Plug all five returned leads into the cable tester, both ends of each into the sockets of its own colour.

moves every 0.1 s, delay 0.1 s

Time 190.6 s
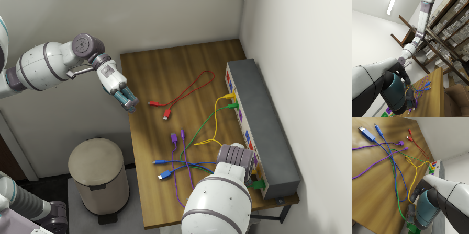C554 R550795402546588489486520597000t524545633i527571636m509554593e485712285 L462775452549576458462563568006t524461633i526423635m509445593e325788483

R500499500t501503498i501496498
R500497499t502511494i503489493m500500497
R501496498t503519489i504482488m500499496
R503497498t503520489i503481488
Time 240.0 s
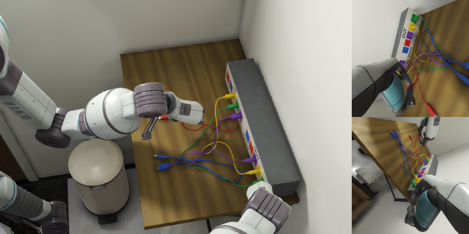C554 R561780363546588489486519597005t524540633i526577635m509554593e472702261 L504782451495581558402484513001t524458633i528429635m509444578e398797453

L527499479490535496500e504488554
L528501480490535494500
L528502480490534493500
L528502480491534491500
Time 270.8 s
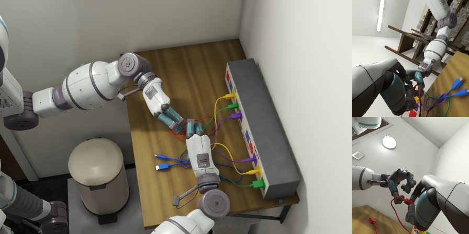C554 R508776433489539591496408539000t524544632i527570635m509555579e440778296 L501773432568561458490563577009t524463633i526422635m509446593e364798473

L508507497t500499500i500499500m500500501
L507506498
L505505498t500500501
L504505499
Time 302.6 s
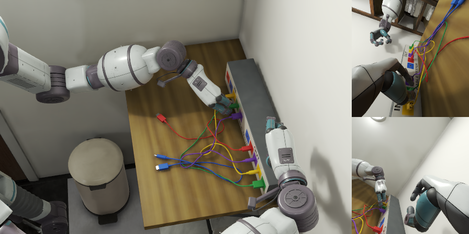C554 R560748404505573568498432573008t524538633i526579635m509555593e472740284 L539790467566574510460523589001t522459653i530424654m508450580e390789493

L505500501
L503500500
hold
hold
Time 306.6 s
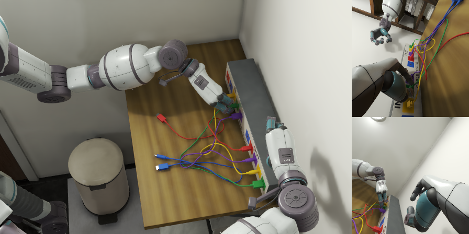C554 R561748404505573568498432573008t524538633i526579635m509555593e472740284 L540791469566574510460523588000t520450652i531423655m508450580e391788493

L496500499
L496500499
L495500499
L494500499
L492499499
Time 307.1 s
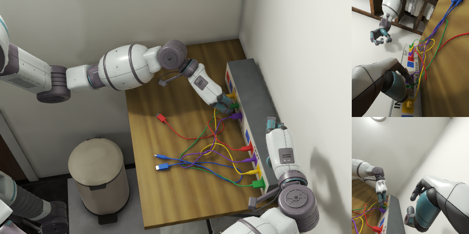C554 R561748404505573568498432573008t524538633i526579635m509555593e472740284 L540791469566574510460523588000t519450652i531423655m508450580e391788493

L492499499
L493499499
L494501498t505487495
Lt506487495
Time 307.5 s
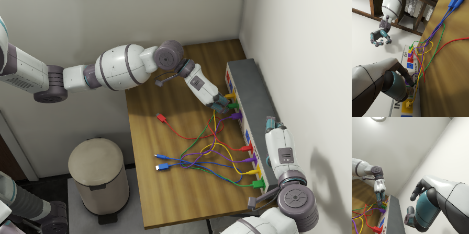C554 R560748404505573568498432573008t524538633i526579635m509555593e472740284 L537791468566574510460523589000t521446651i531427654m508450580e388789493

L500499500t507487495
L504499501t508487495
L507500501t509488495
L508501501
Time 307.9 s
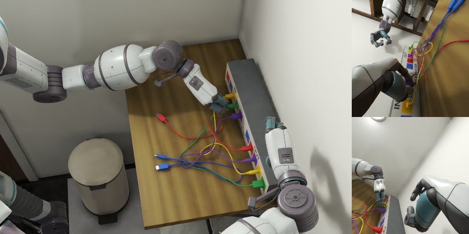C554 R560748404505573568498432573008t524538633i526579635m509555593e472740284 L536791468566574510460523589000t521445651i531427654m508450580e388789493

L507501502
L507501502
hold
Lt500487495
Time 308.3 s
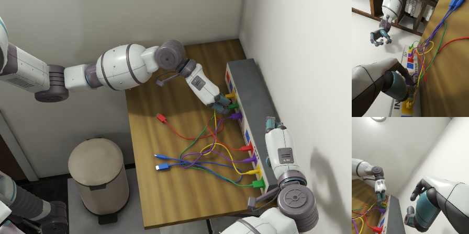C554 R560748404505573568498432573008t524538633i526579635m509555593e472740284 L538791468566575510460523589000t526445651i531426654m508450580e390788493

Lt498486494
Lt497486494
Lt496486494
L503501503
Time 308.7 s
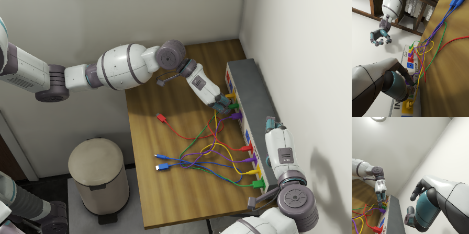C554 R560748404505573568498432573008t524538633i526579635m509555593e472740284 L538791468566575510460523589000t524445651i531426654m508450580e390788493

Le502501498
L504501503
L506502502t500487494
L507502502t501487494
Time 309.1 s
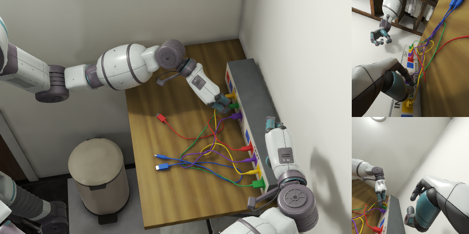C554 R560748404505573568498432573008t524538633i526579635m509555593e472740284 L538791469566575510460524589000t522445650i531426654m508450580e390788493

L508503502
L509503502
L510503502
hold
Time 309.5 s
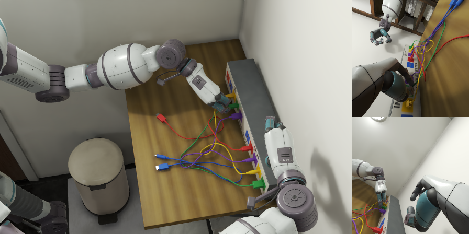C554 R560748404505573568498432573008t524538633i526579635m509555593e472740284 L538791469566575510460523589000t523445650i531427653m508450580e390788493

hold
L507503501t502487494
L504502501
L502502500
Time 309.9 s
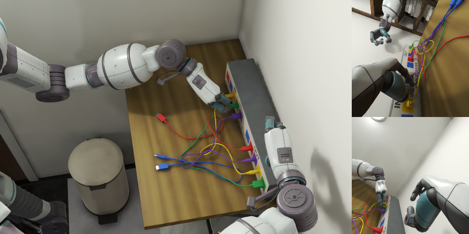C554 R560748404505573568498432573008t524538633i526579635m509555593e472740284 L538791469566575510460523589000t523445650i531427653m508450580e390788493

L501501500t503486495
L501501500
hold
hold
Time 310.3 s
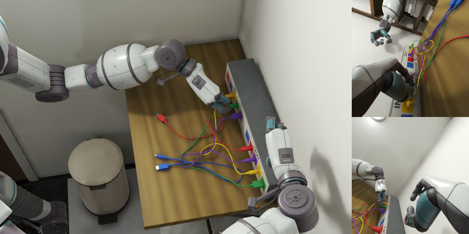C554 R560748404505573568498432573008t524538633i526579635m509555593e472740284 L538791469566575510460523589000t522445650i531426654m508450580e390788493

Lt500510502i500493500
Lt500517502i500492500
Lt502516501i500492499
Lt500514501i500492499
Lt499502501i500499501
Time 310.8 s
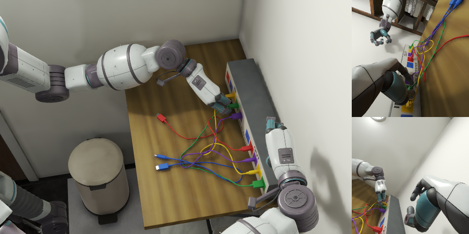C554 R560748404505573568498432573008t524538633i526579635m509555593e472740284 L538791469566575510460523589003t523458652i531419653m508450580e390788493

Lt498498501i499502501
Li499505501
Li499503501
hold
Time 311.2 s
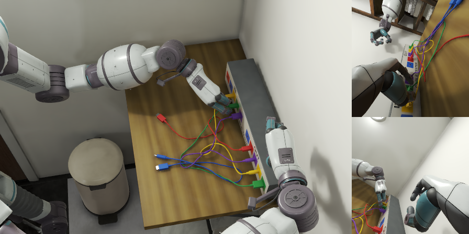C554 R560748404505573568498432573008t524538633i526579635m509555593e472740284 L538791469566574510460523589005t522460653i530419654m508450580e390788493

Lt500499500
Li500501500
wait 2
L498498499
L495496498
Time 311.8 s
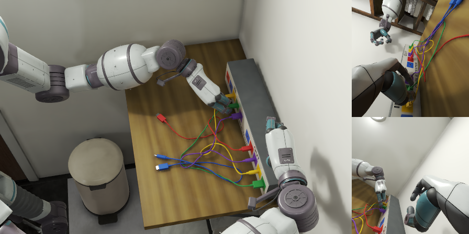C554 R560748404505573568498432573008t524538633i526579635m509555593e472740284 L538791469566574510460523589003t522459653i530421655m508450580e390788493

L490491497
L487485496e494501501
L483476494e494501502
L480471491e494500503
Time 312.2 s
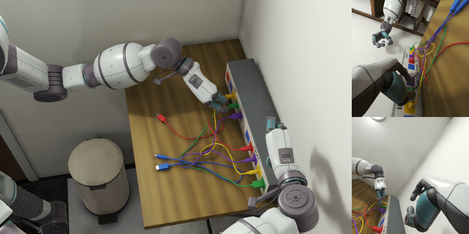C554 R560748404505573568498432573008t524538633i526579635m509555593e472740284 L534786468566574510460523589003t522459653i530421655m508450580e387789494

L478473488e492500502
L480479487e492501500
L487489492e495501500
Le499500500
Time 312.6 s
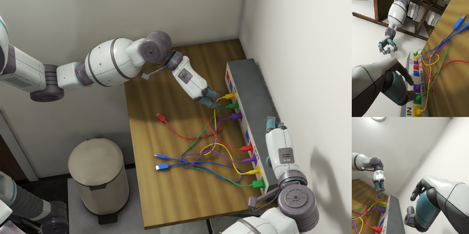C554 R560748404505573568498432573008t524538633i526579635m509555593e472740284 L526776463566574510460523589003t522459653i530421655m508450580e384789494

hold
L501500500
L500501499500499500500t500515501i495483499m501496513
L496501495502493500500t500523495i492480491
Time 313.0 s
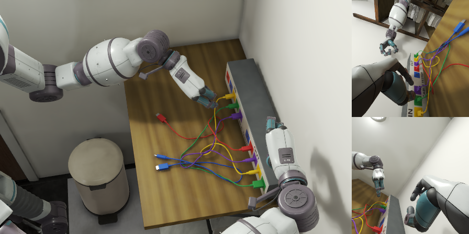C554 R561748404505573568498432573008t524538633i526579635m509555593e472740284 L525775463566575510460523589003t522459653i530421655m508450580e384789494

L491502491503486500500t501519487i494486485
L486502486503478500500t503507480i499499482m500498503e486522449
L483503484502473499500i502506489
L481503482501469498500t501496492i502509495e481521431
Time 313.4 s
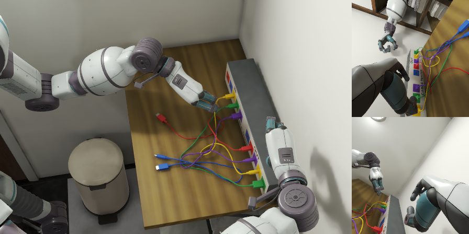C554 R560748404505573568498432573008t524538633i526579635m509555593e472740284 L521777460561574527441521578030t524477638i524407638m509446593e378797476

L480504482500467497500t500493498i501510499e481515442
L480504482498466496500t500490500e482510448
L479506481495466496500t500492500i501505500e485507450
L479505480493466495500t500494500i501504500e489504454
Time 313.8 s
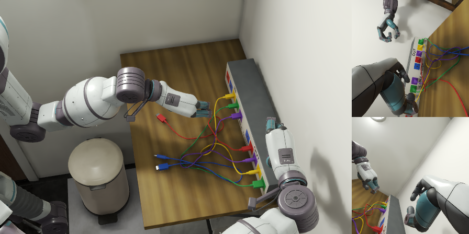C554 R560748404505573568498432573008t524538633i526579635m509555593e472740284 L513779455548573549416523548019t524470634i526417635m509446593e372801459

L478506480491466494500t500500499i500501500e494502462
L479507480489466494500t501499498i501507498m500500498e501501472
L479507481487467495500t500503500i500501500m499500500e509500481
L480508482485468495500t500498500e515499487
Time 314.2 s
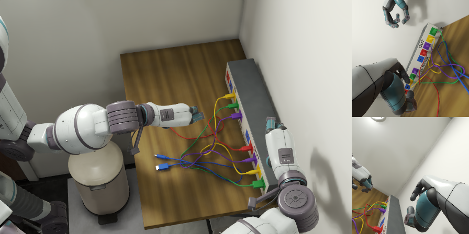C554 R560748404505573568498432573008t524538633i526579635m509555593e472740284 L503781447527578557406533501012t524466633i526421635m509446593e369802444

L481509482484469496500t500498500i500501500m500500501e519499491
L481509482483469496500t500491497i501508496m501500497e520498484
L481509482482469497500t500499500i500499500m501500500e522497484
L481510482482469498500t499499501m500500501e525497490
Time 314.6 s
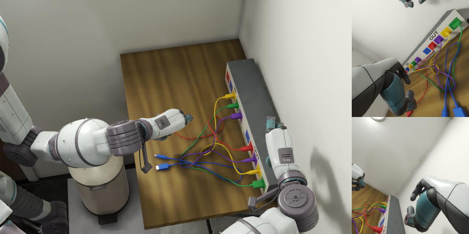C554 R560748404505573568498432573008t524538633i526579635m509555593e472740284 L494785440510588546418533453008t525463632i527424634m509446592e375802439

L481509483482469498500t500502502e527497496
L482509484483469499500e516496471
L483509485484470500500e501492435
L484509485487473501500e493487421
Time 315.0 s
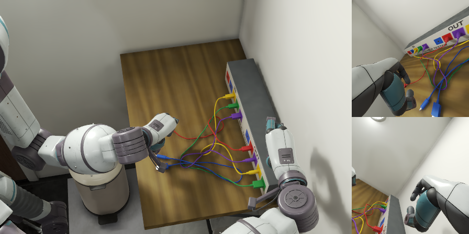C554 R561748404505573568498432573008t524538633i526579635m509555593e472740284 L485790433498597523449519416009t524462633i526421635m509446593e382801432

L486507487490478501500e494485433
L491505491494485501500e497488457
Le499494480
hold
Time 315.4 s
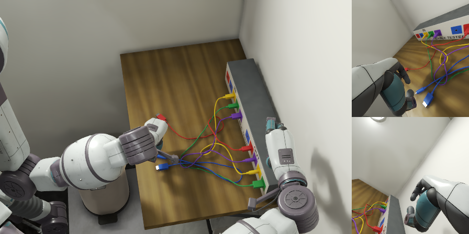C554 R560748403505573568498432573008t524538633i526579635m509555593e472740284 L479793426492600506479504402009t524463633i526421635m509446593e379795405

hold
hold
hold
hold
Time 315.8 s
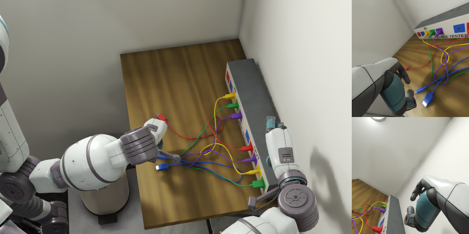C554 R560748404505573568498432573008t524538633i526579635m509555593e472740284 L479793427492599506479504402009t524463633i526421635m509446593e379795405

L501500500
hold
hold
hold
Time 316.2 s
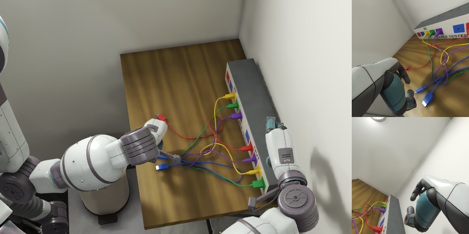C554 R560748404505573568498432573008t524538633i526579635m509555593e472740284 L479793427492599506479504402009t524463633i526421635m509446593e379795405

L503505500500508499500e497507520
L507510500500516500500e496513543
L509515501500522500500e495515559
L509515502499523500500e496512564
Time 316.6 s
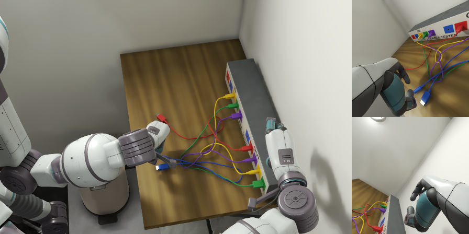C554 R560748404505573568498432573008t524538633i526579635m509555593e472740284 L481796426493599508465505406009t524463633i526421635m509446593e378798413

L506517501499519500500e496508559
L504515501499512500500e498504546
L503512500498506500500e498502526
L501510501e496501510
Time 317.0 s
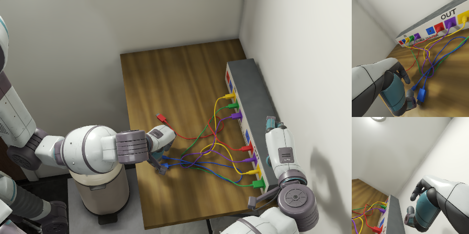C554 R560748404505573568498432573008t524538633i526579635m509555593e472740284 L484802427494599509445505417009t524463633i526421635m509446593e378801436

L502507504e495501498
L503504508500500500500e495500495
L504503510e497500497
L503502509e499500502
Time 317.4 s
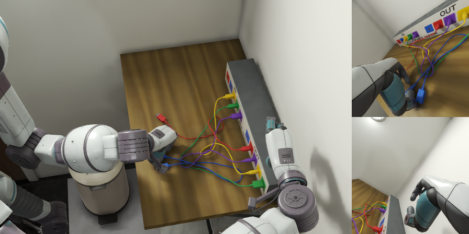C554 R560748404505573568498432573008t524538633i526579635m509555593e472740284 L485804430494600508444503417009t524463633i526421635m509446593e377801437

L501504504
L500505499
L499504497
hold
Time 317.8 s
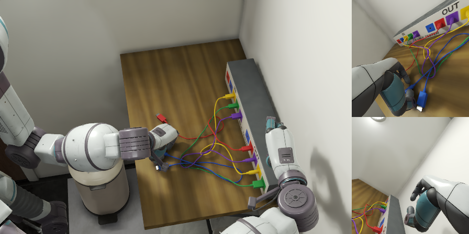C554 R560748404505573568498432573008t524538633i526579635m509555593e472740284 L485805431495600508444504417008t524462633i526421635m509446593e376801438

Lt500501501
Li499501501
L500503498
L501501498
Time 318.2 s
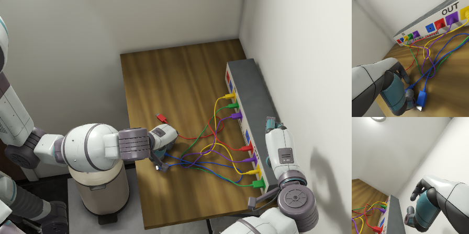C554 R560748404505573568498432573008t524538633i526579635m509555593e472740284 L485805431495600508444504417008t524462633i526421635m509446593e376801437

L502500498t500502501i499501501
L502501498
L501503498i499500502
L500503499
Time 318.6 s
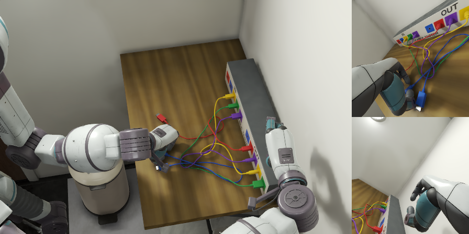C554 R560748404505573568498432573008t524538633i526579635m509555593e472740284 L486805430495600508444504417009t524463633i526422635m509446593e377801437

hold
Lt501500500
hold
Lt500498500i500502500
Lt500495500i501505500
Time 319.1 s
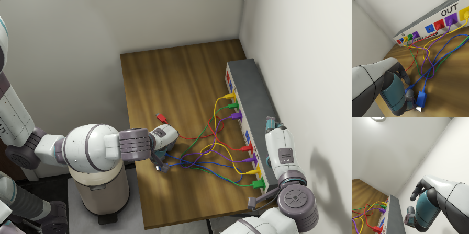C554 R560748404505573568498432573008t524538633i526579635m509555593e472740284 L486805430495600508444504417009t524463633i526422635m509446593e377801437

L500502499
Lt500496500i500505500
Lt500497500i500504500
Li500504501
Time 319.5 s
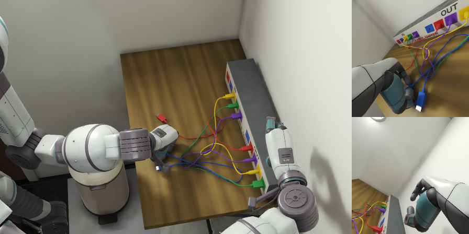C554 R560748404505573568498432573008t524538633i526579635m509555593e472740284 L486805430495600508444504417001t524458633i527427635m509446593e377801437

Lt500497500i500504501
Lt500500499i500501500m500500499
L499501500t501497498i501503498m500500497
L495497503t501493496i501505496m500501496
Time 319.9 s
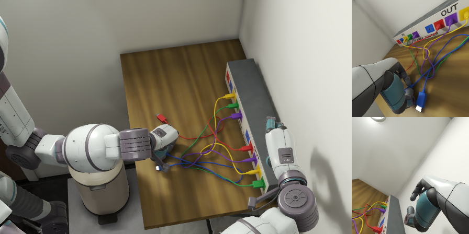C554 R560748404505573568498432573008t524538633i526579635m509555593e472740284 L486805430495600508444504417000t524458633i527430635m509446593e377801437

L490491508i501506497m500500496
L482487515t501492497i501507497m500500496
L477487522499503501500m500500496
L475490528495513504500m500500496e479501531
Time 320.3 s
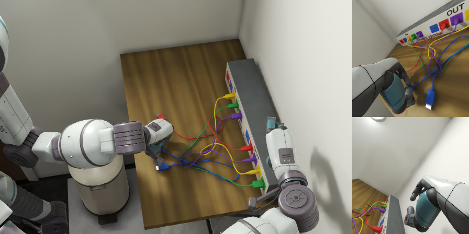C554 R561748404505573568498432573008t524538633i526579635m509555593e472740284 L481801434495600508443503418000t524456632i527430635m509446588e374802439

L478491533491524507500m500500496e480500543
L483492538488531507500m500500496e482498548
L490491540486532505500e487495547
L499490541485532503500m500500496
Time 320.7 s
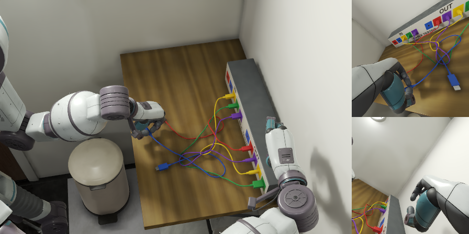C554 R560748404505573568498432573008t524538633i526579635m509555593e472740284 L473797448487599498419488442000t524455632i527430635m509446582e366802455

L508488540485532500500
L519488536485531497500
L529487530485531495500m500498499
L537487519486531492500
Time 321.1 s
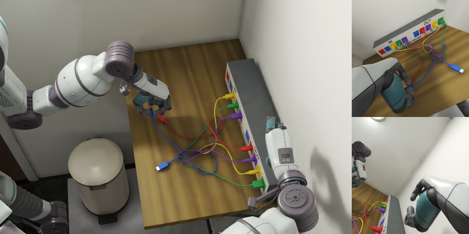C554 R560748404505573568498432573008t524538633i526579635m509555593e472740284 L477792463483597484403481487000t524455632i527430635m509446579e367798473

L542488508487531489500
L543490495488530487500e536492512
L543491486490530486500e537493505
L541493478493530484500e535494501
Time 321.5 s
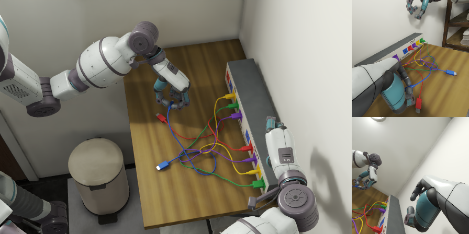C554 R560748404505573568498432573008t524538633i526579635m509555593e472740284 L494787464487596474406497533000t524455632i527430635m509444579e381794483

L538493475495530482500e534493501
L535495473497530482500e535492500
L535495473499530482500e538489500
L535496473502530483500e540486500
